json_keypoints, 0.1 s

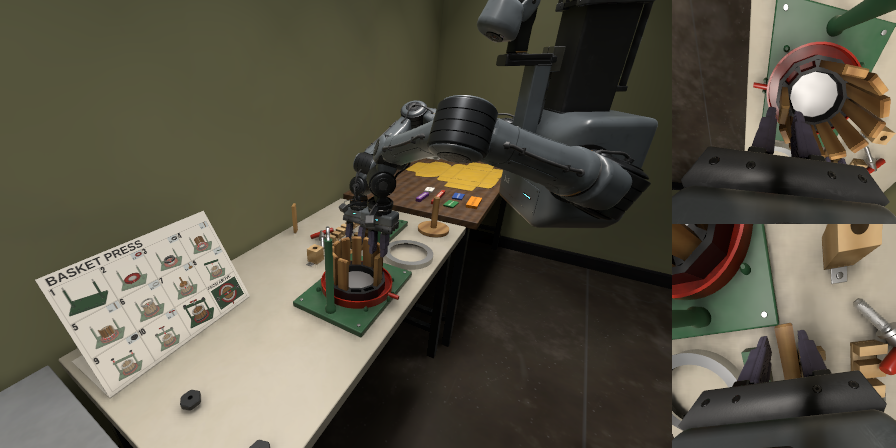R 541 -204 56, 12 23 -97, 88 -47 0, 39. L 465 63 173, 0 -1 -100, 87 -50 0, 24. Base. Camera 516 904 664, 7 -90 -44, -100 -7 -2
{"right": {"points": [526.4, -231.3, 172.1, 515.0, -190.0, 56.2, 566.8, -217.6, 56.1]}, "left": {"points": [465.2, 63.7, 293.4, 484.0, 52.1, 173.5, 446.1, 73.8, 173.4]}, "base": [0.0, 0.0, 0.000]}

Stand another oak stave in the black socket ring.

{"right": {"points": [526.1, -231.6, 149.9, 515.0, -190.0, 34.2, 566.8, -217.6, 34.1]}, "left": {"points": [465.1, 64.0, 293.5, 483.9, 52.4, 173.5, 446.0, 74.1, 173.5]}, "base": [0.0, 0.1, 0.000]}
